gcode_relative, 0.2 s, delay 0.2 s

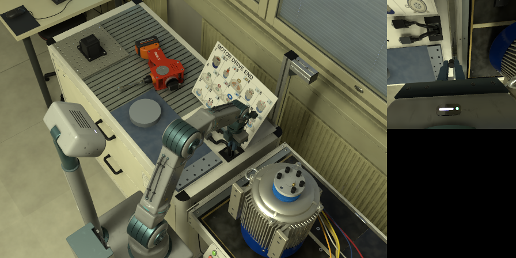R 549 98 213, 0 0 -100, -2 -100 0, 14. Base. Camera -273 -620 1798, 38 45 -81, 78 -63 2

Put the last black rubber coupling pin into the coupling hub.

G91 G1 X-0.8 Y-25.0 Z41.6 A0.0 B0.0 C0.0 S0.3
